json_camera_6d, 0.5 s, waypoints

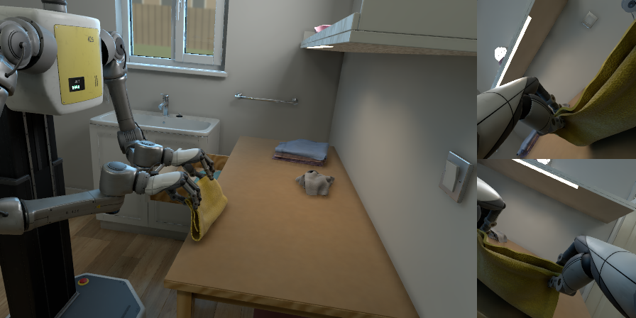R -129 124 954, 60 69 41, 80 -55 -24, 2, tips 16 35 135, 25 52 135, 9 54 137, -12 51 132. L -103 61 1145, 59 65 49, -80 56 22, 1, tips 16 -36 135, 26 -53 135, 2 -53 136, -12 -50 131. Base. Camera 1363, 8 -94 -33
{"right": {"position": [-0.129, 0.124, 0.954], "rotation": [-0.061, -0.466, 0.883, 0.798, -0.554, -0.238], "gripper": 0.002, "thumb": [0.016, 0.035, 0.135], "index": [0.025, 0.052, 0.135], "middle": [0.009, 0.054, 0.137], "ring": [-0.012, 0.051, 0.132]}, "left": {"position": [-0.103, 0.061, 1.145], "rotation": [0.134, 0.516, -0.846, -0.799, 0.561, 0.216], "gripper": 0.001, "thumb": [0.016, -0.036, 0.135], "index": [0.026, -0.053, 0.135], "middle": [0.002, -0.053, 0.136], "ring": [-0.012, -0.050, 0.131]}, "base": [0.000, 0.000, 0.000]}

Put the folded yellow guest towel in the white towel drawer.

{"right": {"position": [-0.113, 0.088, 0.939], "rotation": [0.000, -0.509, 0.861, 0.947, -0.276, -0.164], "gripper": 0.000, "thumb": [0.021, 0.074, 0.118], "index": [0.020, 0.034, 0.126], "middle": [0.005, 0.041, 0.130], "ring": [-0.012, 0.051, 0.132]}, "left": {"position": [-0.086, 0.023, 1.129], "rotation": [0.053, 0.580, -0.813, -0.948, 0.286, 0.143], "gripper": 0.000, "thumb": [0.021, -0.074, 0.118], "index": [0.020, -0.035, 0.127], "middle": [0.006, -0.041, 0.130], "ring": [-0.011, -0.052, 0.131]}, "base": [0.000, 0.000, 0.000]}
